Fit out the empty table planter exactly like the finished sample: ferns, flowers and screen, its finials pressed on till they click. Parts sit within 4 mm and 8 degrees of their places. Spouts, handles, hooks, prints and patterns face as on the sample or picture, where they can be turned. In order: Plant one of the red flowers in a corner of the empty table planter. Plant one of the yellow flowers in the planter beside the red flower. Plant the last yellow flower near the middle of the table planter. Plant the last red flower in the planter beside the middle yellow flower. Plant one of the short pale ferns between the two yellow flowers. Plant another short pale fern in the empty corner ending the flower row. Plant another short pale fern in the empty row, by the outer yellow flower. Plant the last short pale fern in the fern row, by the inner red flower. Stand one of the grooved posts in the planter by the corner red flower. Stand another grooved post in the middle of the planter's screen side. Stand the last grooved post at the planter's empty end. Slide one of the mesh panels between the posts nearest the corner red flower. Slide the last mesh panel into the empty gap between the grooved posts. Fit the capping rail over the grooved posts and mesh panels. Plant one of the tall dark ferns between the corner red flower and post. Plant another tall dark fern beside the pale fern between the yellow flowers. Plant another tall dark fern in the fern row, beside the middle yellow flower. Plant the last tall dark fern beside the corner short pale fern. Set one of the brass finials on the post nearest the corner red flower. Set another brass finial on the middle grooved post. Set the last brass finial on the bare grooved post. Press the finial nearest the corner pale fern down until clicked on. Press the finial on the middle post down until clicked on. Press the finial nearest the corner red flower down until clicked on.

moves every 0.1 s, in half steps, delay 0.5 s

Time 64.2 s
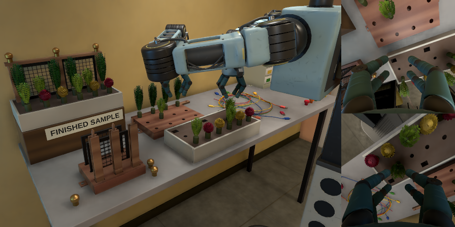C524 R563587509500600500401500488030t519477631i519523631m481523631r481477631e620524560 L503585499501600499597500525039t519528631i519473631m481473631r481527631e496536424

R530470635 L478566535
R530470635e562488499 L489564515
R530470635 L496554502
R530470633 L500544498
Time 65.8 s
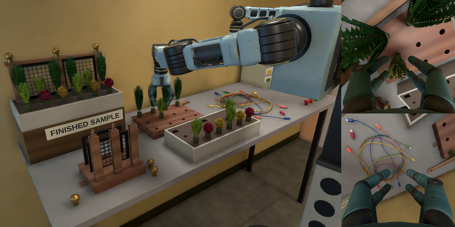C524 R578571577500600500401500488032t519476631i519524631m481524631r481476631e654519564 L490606523500600499599500511039t519528631i519473631m481473631r481527631e509540449

R500498494 L502498494
hold
hold
R500498496 L500498496
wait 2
L500498496502500500500t500495500i500505500m500504500r500495500
hold
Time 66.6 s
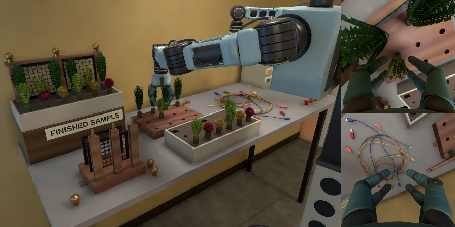C524 R578571576500600500401500488032t519476631i519524631m481524631r481476631e653519564 L490606523500600500599500511039t519528631i519473631m481473631r481527631e508541449

Li500505500m500504500
Lt500495500i500505500m500504500r500495500
Li500505500m500504500r500496500
Lt500496500i500505500m500504500r500496500
Lt500495500i500505500m500504500r500495500
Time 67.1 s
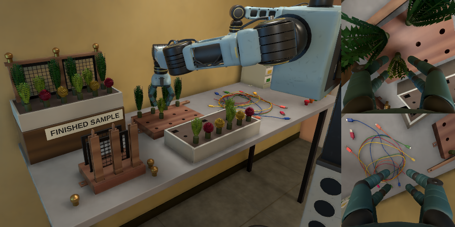C524 R577571576500600500401500488032t519476631i519524631m481524631r481476631e653519564 L490606523500600500599500511033t519524631i519475631m481475631r481525631e508541448

L500496496t500501500i500500499m500504500r500501500
L500482496t500498499i500505498m500504499r500496499
L500466496t500497498i500507497m500505498r500494498
L502450496t500496499i500505499m500503499r500494498
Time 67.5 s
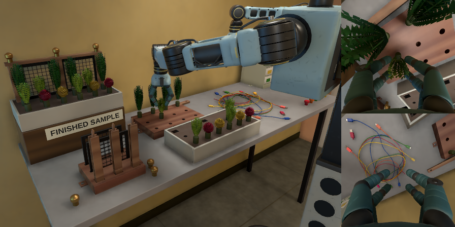C524 R577571576500600500401500488032t519476631i519524631m481524631r481476631e653519564 L490606523500600500599500511023t519520631i519480631m481479631r481520631e508541448

L504442494
L517436479t500498500
L534436456r500496499
L555444431i500505499
L570456411
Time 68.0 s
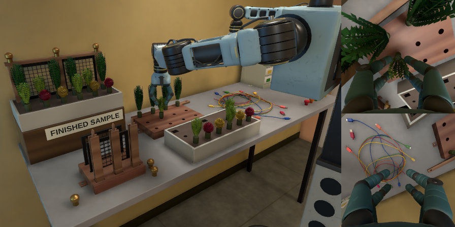C524 R577571576500600500401500488032t519476631i519524631m481524631r481476631e653519564 L490603522500600500599500511021t519519630i519481631m481480631r481520631e507539447

L581470398t500497499m500504499
L587478394r500496499
L589482392
L589484392
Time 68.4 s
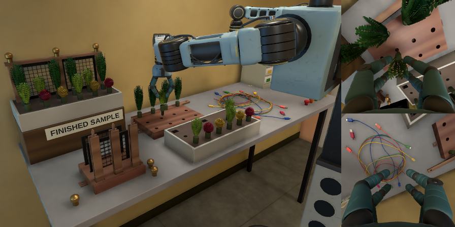C524 R578571577500600500401500488032t519476631i519524631m481524631r481476631e653519564 L493593519499600501599501511021t519519631i519481631m481480631r481519631e502536440

L589488394
L585494398
L574504410
L559514427
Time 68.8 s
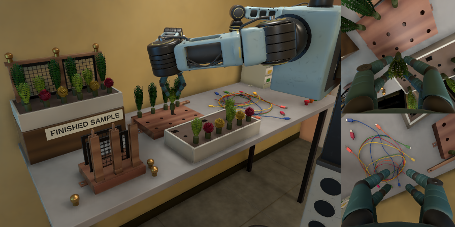C524 R577571576500600500401500488032t519476631i519524631m481524631r481476631e653519564 L506587503499600501599501511021t519519631i519482631m481480631r481519631e497536425

L540520452m500504498
L525524471498498498500
L513524485m500504499
L506518492
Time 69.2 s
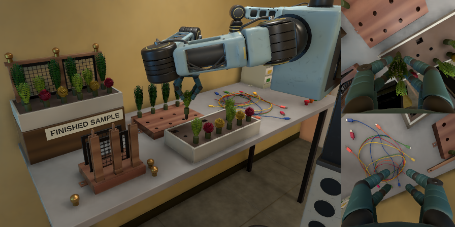C524 R577571576500600500401500488032t519476631i519524631m481524631r481476631e653519564 L520586487499600501599501511020t519518631i519482631m481480631r481519631e495536413

L502512496t500498500i500503499m500503500
Lr500497499
Lm500503499
Lt500498499
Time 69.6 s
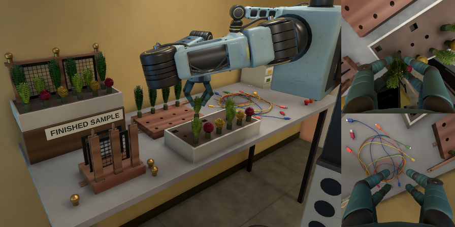C524 R577571576500600500401500488032t519476631i519524631m481524631r481476631e653519564 L526589479499600501599501512020t519518631i519482631m481481630r481519631e495538409

hold
hold
L502498498
hold
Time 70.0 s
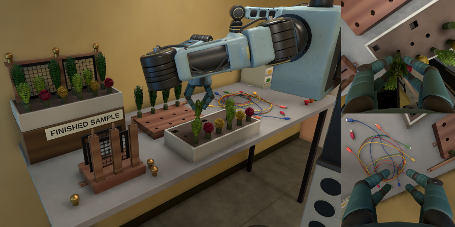C524 R577571576500600500401500488032t519476631i519524631m481524631r481476631e653519564 L526591478500600500599500512020t519518631i519482631m481481631r481519631e496539408

L502498500
hold
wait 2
L502506498
L502514498
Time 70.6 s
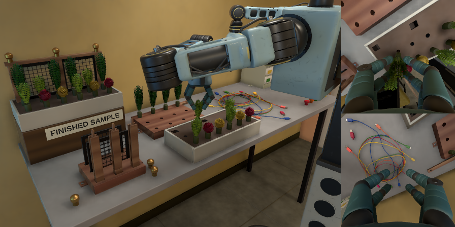C524 R577571576500600500401500488032t519476631i519524631m481524631r481476631e653519564 L526591479500600500599500512019t519518630i519482631m481481630r481519630e496539409

L500522498
L500526498
L500528498
L502530498
L502528498
L502524498
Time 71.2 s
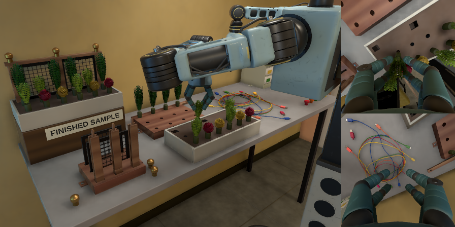C524 R577571576500600500401500488032t519476631i519524631m481524631r481476631e653519564 L526592479500600500599500512019t519518630i519482631m481481630r481518630e496539409

L502516498
hold
hold
L500500498
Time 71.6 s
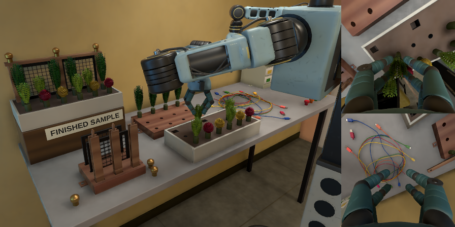C524 R577571576500600500401500488032t519476631i519524631m481524631r481476631e653519564 L526597479500600500599500512019t519518630i519482631m481481630r481518630e496541409

Lt500499500
Li500503499
hold
hold
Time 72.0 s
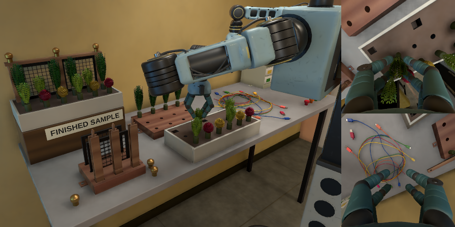C524 R577571576500600500401500488032t519476631i519524631m481524631r481476631e653519564 L527600479500600500599500512019t519518630i519482631m481481630r481518630e496542408

L500500498
hold
hold
Lt500499500i500501500m500501500r500499500
Lt500501500i500499500m500499500r500499500
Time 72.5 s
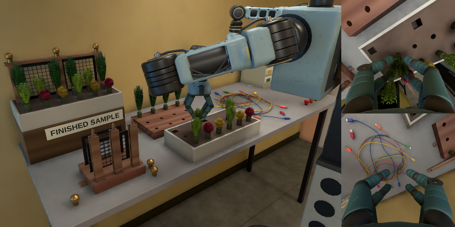C524 R577571576500600500401500488032t519476631i519524631m481524631r481476631e653519564 L526600479500600500599500512021t519519631i519482631m481480630r481519631e496542408

Lt500502500i500498500m500498500r500502500
Lt500505500i500496500m500496500r500504500
Lt500506500i500493500m500494500r500507500
Lt500505500i500493500
Lt500503500
hold
L502490498
L502476498
L500460498
L500448498
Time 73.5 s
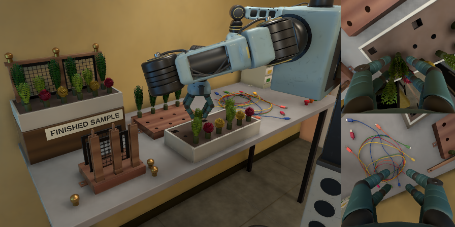C524 R577571576500600500401500488032t519476631i519524631m481524631r481476631e653519564 L526600479500600500599500512033t519525631i519476631m481475631r481525631e496542408

L492440490500498498500
L477434475500494498500
L454436454500488500500
L431444431500480500500
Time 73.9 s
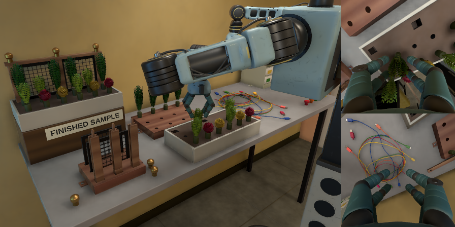C524 R577571576500600500401500488032t519476631i519524631m481524631r481476631e653519564 L526598479500600500599500512035t519526631i519474631m481474631r481526631e496541408

L414456416500476500500
L406466408500474500500
L403472404498472500500
L403474404498472500500
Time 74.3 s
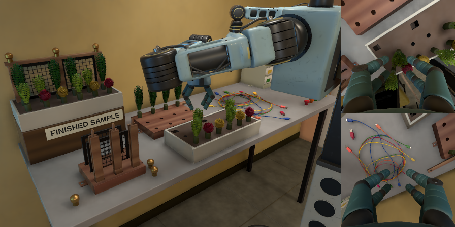C524 R577571576500600500401500488032t519476631i519524631m481524631r481476631e653519564 L524588477500600501599500514035t519526631i519474631m481474631r481526631e495536404

L401474405498472500500
L401474405498472500500
L401476405498472502500
L403478404498472502500
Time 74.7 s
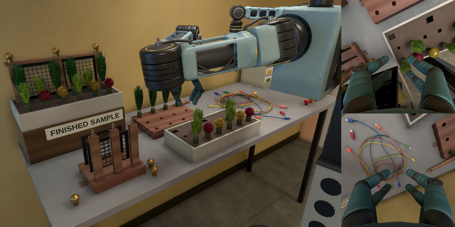C524 R577571576500600500401500488032t519476631i519524631m481524631r481476631e653519564 L510581464500600501596499527035t519526631i519474631m481474631r481526631e499530385

L406484408500474502500
L412496412500476502500
L429514429498480502500
L454540452498486500500
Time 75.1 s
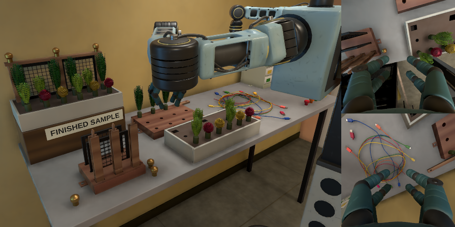C524 R577571576500600500401500488032t519476631i519524631m481524631r481476631e653519564 L494577448501600501591499542035t519526631i519474631m481474631r481526631e506525371

L475556473
L489562488
L498556496
L502546498
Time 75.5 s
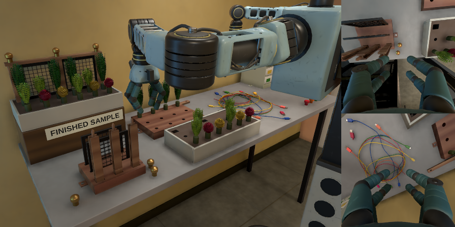C524 R577571576500600500401500488032t519476631i519524631m481524631r481476631e653519564 L478575434501600501583499555035t519526631i519474631m481474631r481526631e512522364

L504536498
L504526500
L502516500
L502508500
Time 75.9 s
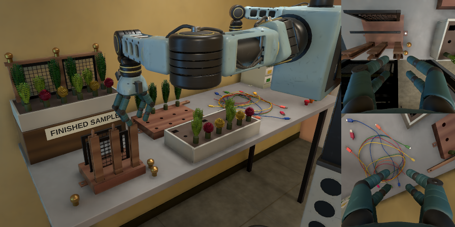C524 R577571576500600500401500488032t519476631i519524631m481524631r481476631e653519564 L473584429501600500581499559035t519526631i519474631m481474631r481526631e512523363

hold
hold
hold
hold
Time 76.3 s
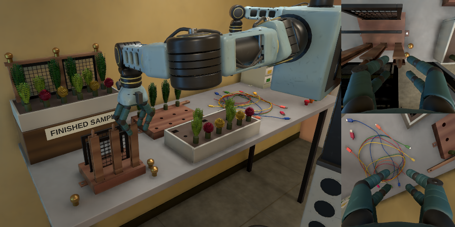C524 R577571576500600500401500488032t519476631i519524631m481524631r481476631e653519564 L473590429501600500581499559035t519526631i519474631m481474631r481526631e512523364

hold
L504498500
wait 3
L504498500500498502500t500495500i500506500m500505500r500495500
L506498498t500489500i500512500m500511500r500489500
Lt500489500r500489500
